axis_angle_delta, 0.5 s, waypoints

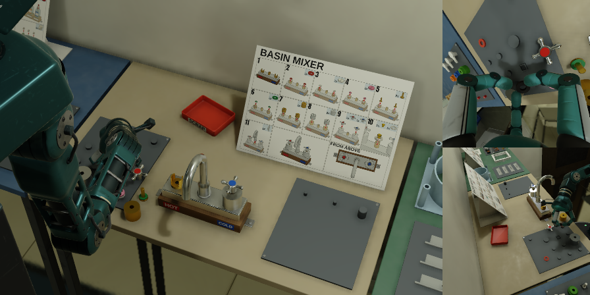R 456 236 91, 16 39 -91, -75 -55 -37, 24, tips 0 -16 133, 20 12 137, -18 11 136. Base. Camera -379 -645 1383, 57 37 -73, 55 -84 0

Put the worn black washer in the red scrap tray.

position: 0.3 0.0 -0.1; rotation: -0.40 0.22 0.89 0.7; gripper: 0.9; index: -1.1 -0.6 -0.7; middle: 1.1 -0.6 -0.7
base: 13.5 0.0 0.2
